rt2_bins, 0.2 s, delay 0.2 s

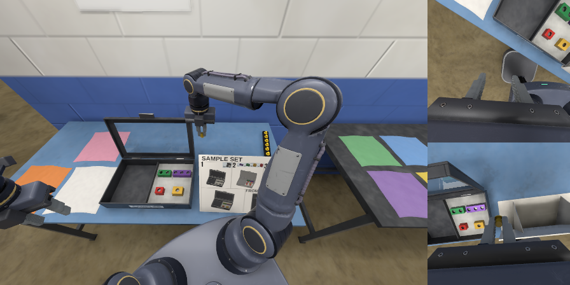R 460 -163 315, 0 0 -100, -47 -88 0, 12. L 316 322 332, 0 0 -100, 1 -100 0, 50. Base. Head -24 49. Camera 43 -32 749, 60 -27 -75, -41 -91 0

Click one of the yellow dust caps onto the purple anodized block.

0 130 159 115 127 129 131 255 128 128 128 128 128 128 140 128 128 128 128 128
